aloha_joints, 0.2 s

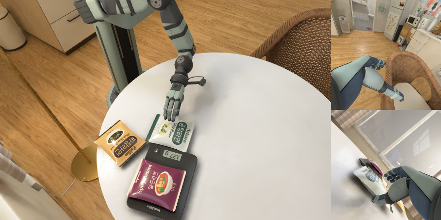R joints 110 -19 6 92 75 -4 74, 540 -319 777, 23 -59 -78, 27 -73 63, 60, tips 13 5 105, 17 78 106, 3 77 105, -10 78 102. L joints 161 -8 -28 135 -4 25 97, 493 379 944, 84 -19 -51, -8 -97 23, 81, tips 13 10 103, 18 -89 104, 3 -89 105, -11 -90 102. Torso joints 572. Camera 846 -689 1449, -41 44 -80, 79 61 -7
[2.807, -0.140, -0.496, 2.351, -0.071, 0.440, 1.685, 1.00, 0.013, 0.010, 0.103, 0.018, -0.089, 0.104, 0.003, -0.089, 0.105, -0.011, -0.090, 0.102, 1.921, -0.334, 0.098, 1.598, 1.316, -0.062, 1.286, 0.75, 0.013, 0.005, 0.105, 0.017, 0.078, 0.106, 0.003, 0.077, 0.105, -0.010, 0.078, 0.102, 0.572]

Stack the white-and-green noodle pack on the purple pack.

[2.807, -0.140, -0.496, 2.352, -0.071, 0.441, 1.684, 1.00, 0.013, 0.010, 0.103, 0.018, -0.089, 0.104, 0.003, -0.089, 0.105, -0.011, -0.090, 0.102, 1.859, -0.346, 0.065, 1.562, 1.338, -0.045, 1.304, 0.72, 0.013, 0.005, 0.105, 0.017, 0.075, 0.106, 0.003, 0.075, 0.105, -0.010, 0.075, 0.102, 0.572]
